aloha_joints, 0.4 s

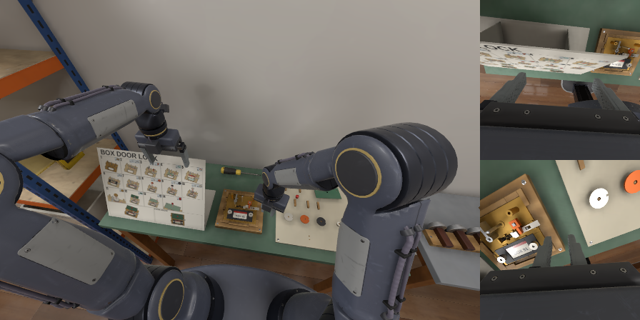R joints -45 40 -23 114 -5 37 50, 378 -49 951, 0 0 -100, -34 -94 0, 26. L joints 1 7 0 97 -20 77 3, 404 299 1152, 0 0 -100, 0 -100 0, 110. Torso joints 578. Base. Camera 51 13 1590, 66 10 -74, 14 -99 0
[0.020, 0.114, 0.000, 1.684, -0.358, 1.351, 0.060, 1.00, -0.787, 0.705, -0.408, 1.992, -0.085, 0.646, 0.869, 0.23, 0.578, 0.000, 0.000, 0.000]

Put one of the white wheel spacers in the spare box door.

[0.020, 0.113, 0.000, 1.685, -0.358, 1.351, 0.061, 1.00, -0.505, 0.552, -0.388, 2.076, -0.246, 0.626, 0.410, 0.23, 0.578, 0.000, 0.000, 0.000]
